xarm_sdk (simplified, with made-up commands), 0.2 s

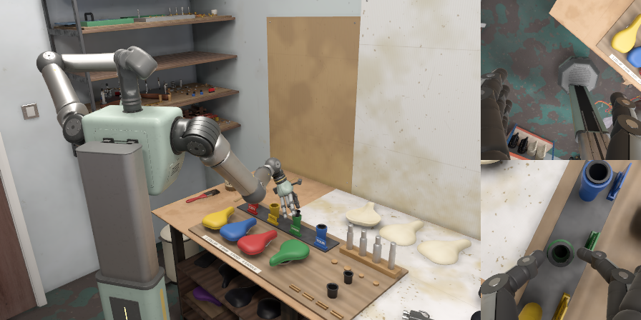R 583 -463 122, -5 -47 -88, -100 6 3, 40, tips 0 -30 144, 23 102 129, 0 28 146, -23 100 131. L 451 263 537, 0 0 -100, 0 -100 0, 126, tips 0 76 145, 23 -74 147, 0 -74 147, -23 -74 147. Base. Camera -1139 -769 1059, 88 29 -36, 29 -95 -5
right.set_servo_cartesian([582.8, -463.4, 121.9, 178.2, -28.3, -92.5])
right.set_gripper_position(272)
right.move_thumb(0.0, -29.6, 144.3)
right.move_index(23.0, 101.9, 129.5)
right.move_middle(0.0, 28.5, 146.4)
right.move_ring(-23.0, 100.2, 131.5)
left.set_servo_cartesian([450.8, 262.6, 537.1, -179.9, 0.1, 0.0])
left.set_gripper_position(850)
left.move_thumb(0.0, 75.7, 144.9)
left.move_index(23.0, -74.1, 146.5)
left.move_middle(0.0, -74.1, 146.5)
left.move_ring(-23.0, -74.1, 146.5)
base.move(0.0, 0.0, 0.0)

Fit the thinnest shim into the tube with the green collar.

right.set_servo_cartesian([582.3, -463.6, 123.9, 177.6, -28.0, -92.3])
right.set_gripper_position(274)
right.move_thumb(0.0, -29.7, 144.2)
right.move_index(23.0, 102.6, 128.7)
right.move_middle(0.0, 29.3, 146.3)
right.move_ring(-23.0, 102.6, 129.4)
left.set_servo_cartesian([450.8, 262.5, 537.1, -179.9, 0.1, 0.0])
base.move(-0.2, 0.1, 0.0)
